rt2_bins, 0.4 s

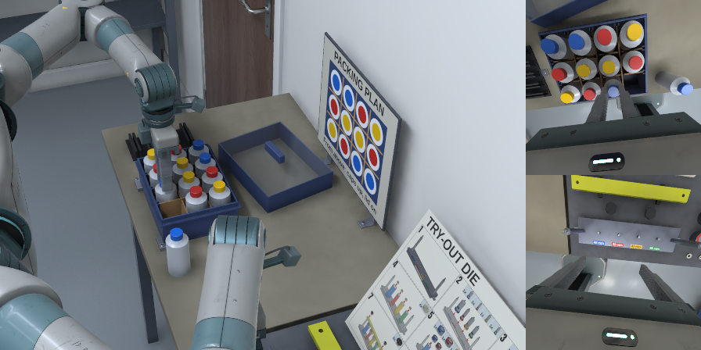R 417 -315 216, 0 0 -100, 0 -100 0, 128. L 416 273 113, 0 0 -100, 5 -100 0, 25. Base. Camera 210 -1056 1228, 24 73 -64, 95 -30 1

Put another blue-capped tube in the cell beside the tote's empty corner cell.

0 128 128 128 128 128 128 0 128 128 128 129 127 128 172 128 128 128
